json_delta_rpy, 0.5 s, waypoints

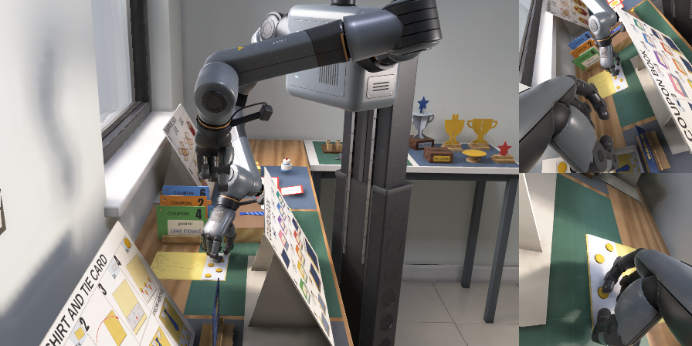R 355 -99 5, -7 -2 -100, 93 35 -7, 10, tips 17 28 108, 26 65 108, 6 44 75, -13 40 67. L 540 205 333, 8 19 -98, 37 91 21, 10, tips 17 -28 107, 26 -65 109, 6 -44 74, -13 -40 67. Base. Camera 1070 1074 717, -55 -77 -32, -82 58 1

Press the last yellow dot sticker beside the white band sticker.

{"right": {"position": {"x": -52.0, "y": -11.6, "z": 41.1}, "rotation": {"roll": 1.2, "pitch": -1.0, "yaw": 4.4}, "grip": 0.11, "thumb": {"thumb_x": 0.0, "thumb_y": -0.9, "thumb_z": -0.8}, "index": {"index_x": 0.0, "index_y": 0.9, "index_z": 0.7}, "middle": {"middle_x": 0.0, "middle_y": 0.0, "middle_z": 0.1}, "ring": {"ring_x": -0.2, "ring_y": -0.1, "ring_z": -0.8}}, "left": {"position": {"x": 0.2, "y": 0.0, "z": 0.0}, "thumb": {"thumb_x": 0.8, "thumb_y": 0.4, "thumb_z": -0.4}, "index": {"index_x": 0.2, "index_y": -0.3, "index_z": 0.4}, "middle": {"middle_x": 0.0, "middle_y": -0.1, "middle_z": -0.1}, "ring": {"ring_x": 0.0, "ring_y": 0.0, "ring_z": 0.1}}, "base": {"forward": -0.1, "left": 0.0, "turn_left": 0.0}}
